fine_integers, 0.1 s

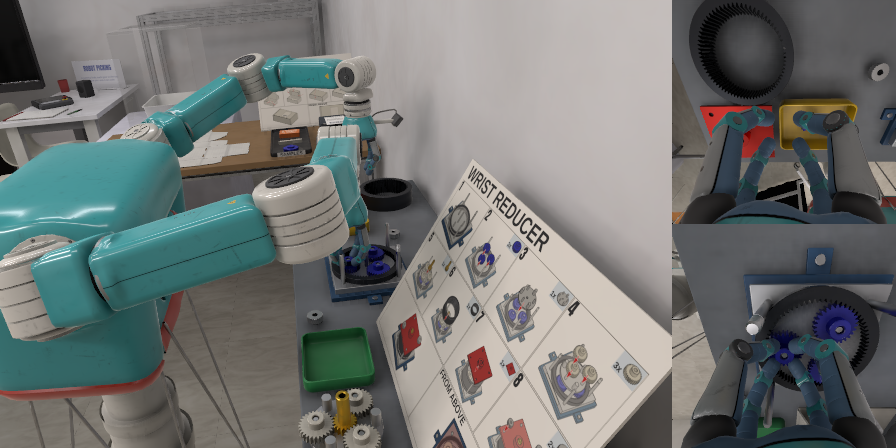R 444 -1 45, 0 1 -100, 70 -72 -1, 18, tips 0 -15 123, 16 0 123, 0 16 123, -15 0 122. L 518 287 110, 0 0 -100, 69 -72 0, 31, tips 0 22 123, 22 0 123, 0 -22 123, -22 0 123. Base. Camera 363 -820 510, 7 90 -43, 99 -11 -8
44430,-89,4538,-29004,-11797,-36,1754,0,-1520,12347,1591,0,12280,0,1574,12283,-1498,0,12215,51847,28691,11025,-29120,-11758,43,3071,0,2186,12265,2203,0,12296,0,-2225,12313,-2222,0,12280,0,0,0

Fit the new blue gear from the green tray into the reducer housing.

44435,-152,4386,-29011,-11800,-4,2420,0,-1920,12347,1991,0,12280,0,1974,12283,-1898,0,12215,51861,28685,11024,-29119,-11757,44,3078,0,2196,12264,2166,0,12292,0,-2204,12307,-2235,0,12276,19,0,0
